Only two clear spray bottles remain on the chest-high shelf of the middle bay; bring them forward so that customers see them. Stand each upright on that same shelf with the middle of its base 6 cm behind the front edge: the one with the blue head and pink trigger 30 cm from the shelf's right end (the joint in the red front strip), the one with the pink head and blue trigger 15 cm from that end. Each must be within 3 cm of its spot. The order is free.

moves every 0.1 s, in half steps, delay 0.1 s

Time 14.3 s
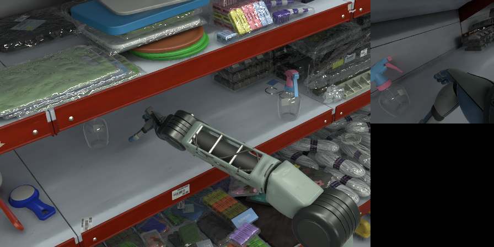C533 R453692543418551526530500595081t513483600i518596600m503597602r490597598l476594581e564689441

R478500504
hold
hold
hold
hold
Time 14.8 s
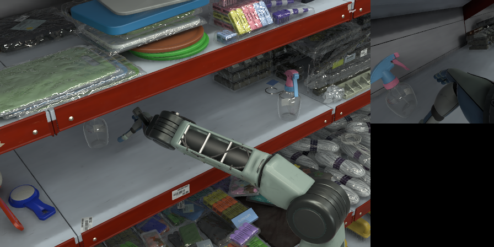C533 R449693544418551526530500595081t513483600i518596600m503597602r490597598l476594581e563689445

hold
hold
R504496497
hold
hold
R502496498
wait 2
R492500500500502498500
R478502504499502496500
R456506513498504492500
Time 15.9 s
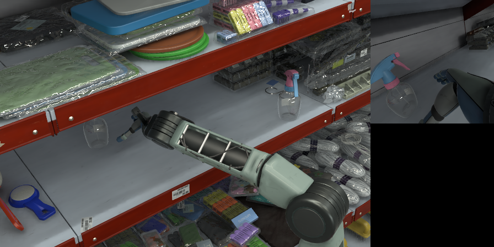C533 R446693545419552526531500595081t513483600i518596600m503597602r490597598l476594581e562690448

R437510519496506489500
R427512523496506489500
R427510523496504491500
R435508522499502494500e435538562
R450506516e450532545
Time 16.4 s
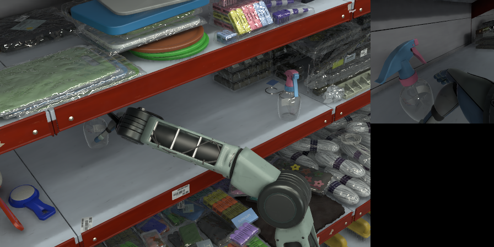C533 R428697551425561527535500594081t513483600i518596600m503597602r490597598l476594581e546699468

R466504511500500500500
R476502505
R490498502
R498496498
hold
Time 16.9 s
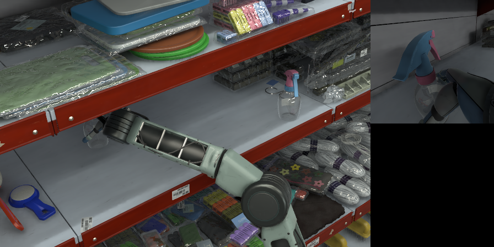C533 R422698553426561527535500594081t513483600i518596600m503597602r490597598l476594581e539703472

Rt500504502i500496502m500495502r500495503l500492505
Rt500505503i500495503m500494503r500494503l500491506
Rm500494503r500494503l500493504
Rt500504502i500496502m500495501r500494502l500498501
Rt500505502i500495502m500495501r500495501
Rt500505502m500496501r500495500l500501500
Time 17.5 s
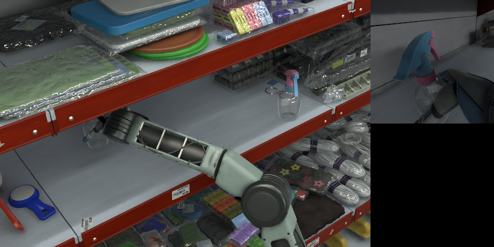C533 R422698553426561527535500594081t513489603i517589604m504588605r490588602l476586587e540703472

Rm500494500r500496500
Rt500503501i500496501r500496500
Rt500505501i500493501m500496500r500495500l500498501
Rt500505500m500495500r500495500l500497502
Rt500501500i500499500m500495500r500495500
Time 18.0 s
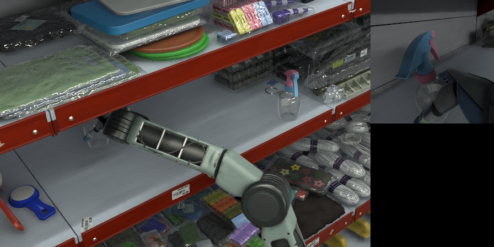C533 R422698553426561527535500594074t513495605i517581606m504581605r490581602l476585587e540703472

Rt500498500i500503500m500495500r500495500l501500500
Rm500495500r500495500l500497501
Rm500495500r500495500l500496502
Rm499500500r500499500
Rt500513502i500494501m500498500r500499500l500495502
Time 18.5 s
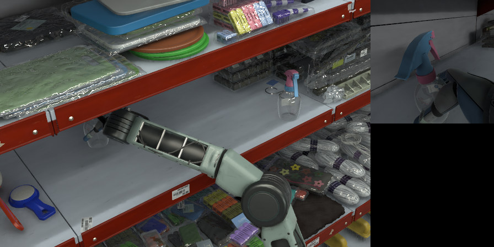C533 R422698553426561527535500594076t513492604i517585606m504576605r490575602l476581589e540703472

Rt500526503i500488502m500495500r500498500
Rt500534501i500484502m500491499r500496500
Rt500528501m500490499r500494500
R502492498t500526499i499484501m500488498r500493500l500499500
R504484497
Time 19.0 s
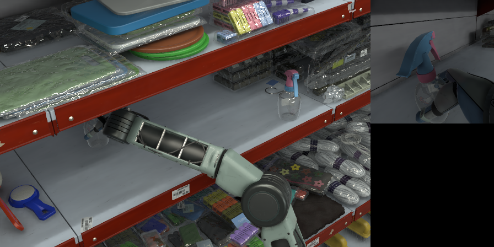C533 R422698553426561527535500594065t513502606i518581606m503576605r490576602l476577591e539703472

R507472496i499486501
R509466494t499525499r501493500
R511472494
R511480494
hold
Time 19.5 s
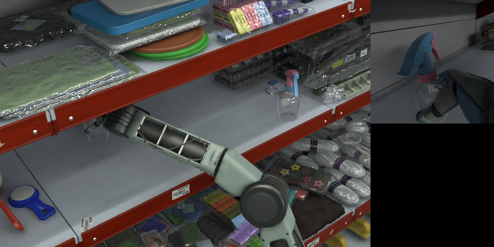C533 R424691553426561527535500594062t513502605i517578606m503575605r489575602l476576591e539703472

hold
hold
R512496498500502500500t498525500i500489501m501489499
R526496497500504500500
R548496496500506500500
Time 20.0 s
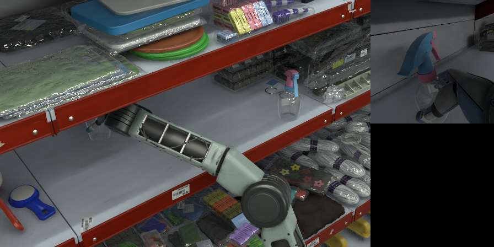C533 R426691553426561528536500593063t513501606i517578606m503575605r489575602l476576591e541702471

R569496496500508500500
R587496496500512500500e564466456
R599498496502514500500e566466445
R603498495500514500500
R603496495500512498500
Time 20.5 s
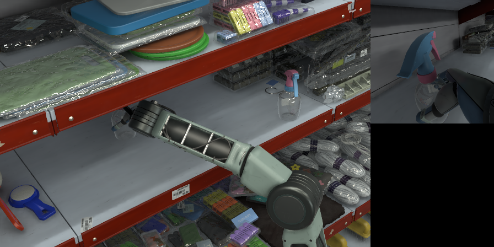C533 R449691553429560536546500589063t512501606i518578606m503575605r490575602l476576591e557693457

R604496497500514498500
R604496497500514500500
R604498497500514500500
R605498497500514498500
R604496497500514498500
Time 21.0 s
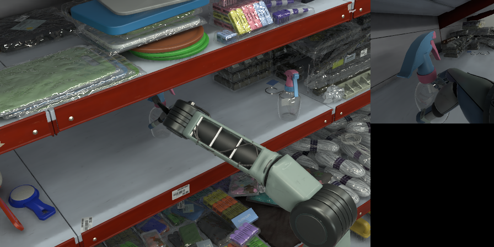C533 R480691553435561546558500582063t512501606i518578606m503575605r490575602l476576591e565688435

R602496497500514500500
R605498497500514500500
R604498497500514500500e495500438
R606496498500514500500e493502444
R606498498500514498500
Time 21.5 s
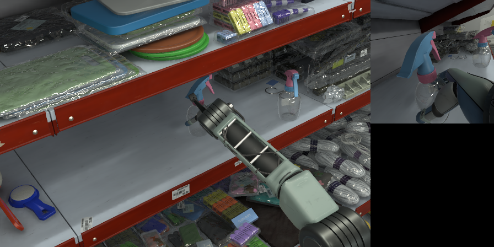C533 R509691553441561554568500574063t512501606i518578606m503575605r490575602l476576591e565688417

R604498497500514498500
R604498497500514500500
R600498500500514500500
R592500499500512500500
R569514498500510500500
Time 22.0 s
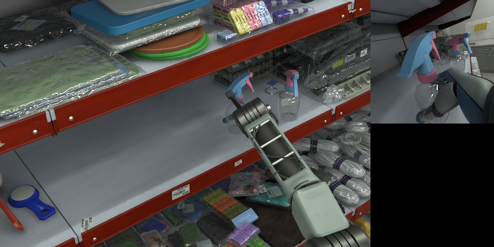C533 R535692553448561560576500565063t512501606i518578606m503575605r490575602l476576591e566688408

R551526498
R526526499500504500500
R510520498
R504516497
R502512500
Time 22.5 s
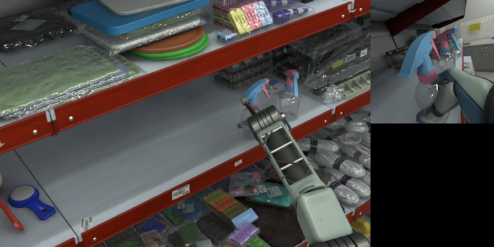C533 R539697553450560562577500563063t513501606i518578606m504575605r490575602l476576591e565689405

hold
R502508500
hold
R502508500498500500500
hold
Rt497519500i498492501m500492499r500495500l501499501
Rt499506501i499497501m500497500r500498500l500500501
Rt500499500i500501500m500501500r500501500l500501500
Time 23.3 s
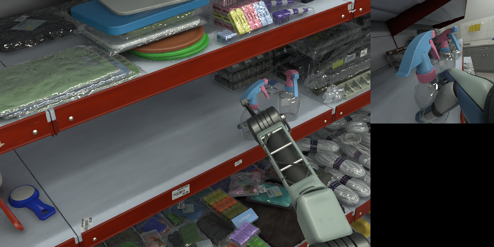C533 R539698553450561561577499563064t514501605i519579606m504575605r490575602l477576591e565689405

Rt500498500i500501500m500502500r500502500l500502499
Rt499498500i499499501m500503500r500504500l500504498
Rt498498500i499500501m500504500r500505500l500505498
Rt498489495i498507497m499517497r500517498l499513494
Rt497482490i499522487m499524492r500520494l499523485
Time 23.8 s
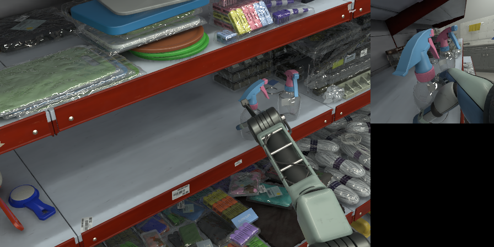C533 R539698553450561561577500563077t515493604i520585606m505580605r490580602l477578591e565689405

Rt500473482i499529480m499528486r500526487l498524482
Rt498480484i499521484
Rt499491492i499507493
Ri499500500r499506496
R505496495l499503496
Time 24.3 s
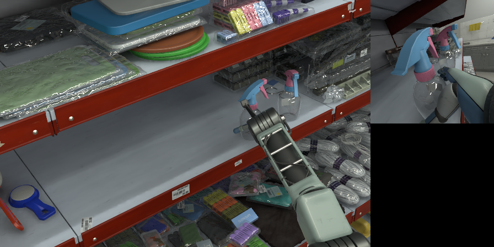C533 R539699553450561561577500563081t512468589i518610589m504610591r490609589l475603573e565689405

R510496490
R518492478
R530488465
R539486451502500502500
R549484439e501514436
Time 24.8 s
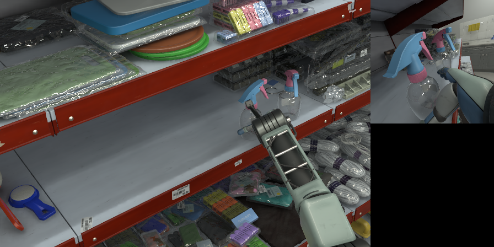C533 R544697547450561561577500563081t512468589i517610590m504611591r489611588l475604571e566690397

R554480434
R556480433500500502500
R553482438
R544486448
R533488461502500500500
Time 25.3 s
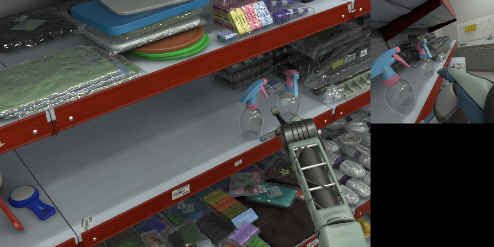C533 R558693530449559562577500563081t512468589i517610590m503611591r489611588l474604571e569695381

R521492475
R512496487
hold
hold
R502498500
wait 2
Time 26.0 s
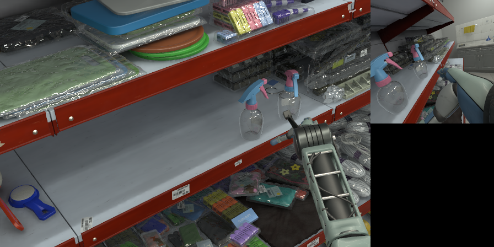C533 R561691526449559563577500563081t512468589i517610590m503611591r489611588l474605570e570696378

R500500500
hold
hold
hold
hold
hold
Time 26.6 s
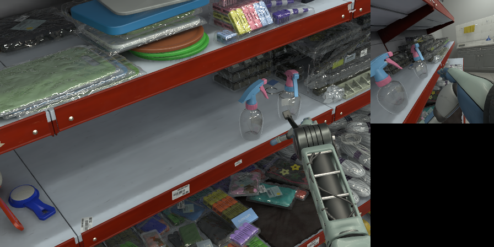C533 R561692526449559563577500563081t512468589i517610590m503611591r489611588l474605570e570696378

hold
hold
hold
hold
hold
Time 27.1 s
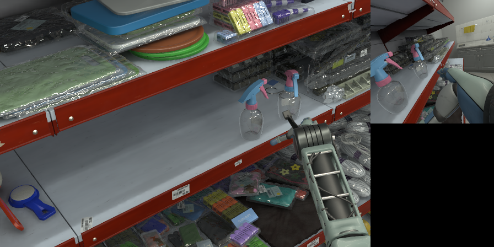C533 R561692526449559563577500563081t512468589i517610590m503611591r489611588l474605570e570696378

done
